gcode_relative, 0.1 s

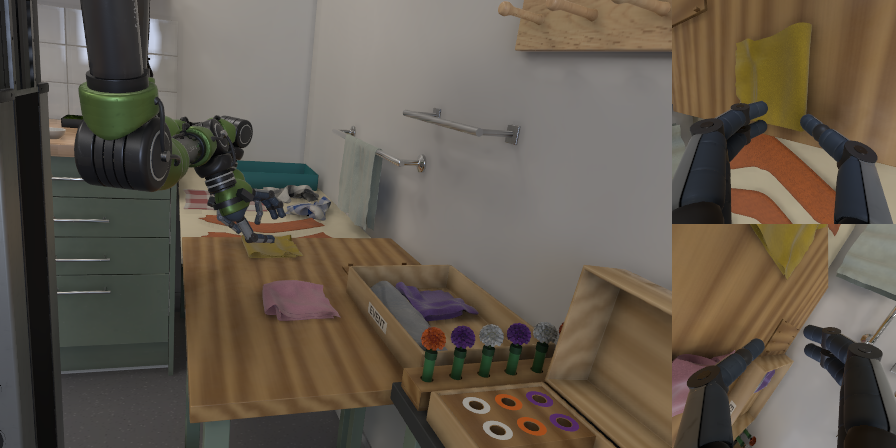R 356 194 113, 77 30 -57, 29 63 73, 43, tips 0 -31 146, 12 30 147, -12 30 147. L 319 402 53, 46 -25 -85, -88 0 -48, 36, tips 0 27 146, 12 -26 147, -12 -26 147. Camera 199 -919 455, 25 93 -28, 97 -23 10

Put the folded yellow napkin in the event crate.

T1 G91 G1 X-7.4 Y5.0 Z-3.6 A3.4 B0.9 C-1.1 S43.9
T2 G91 G1 X-0.5 Y0.2 Z-1.5 A0.2 B0.4 C0.2 S34.5
T2 M100 (middle) 0.0 0.9 0.0
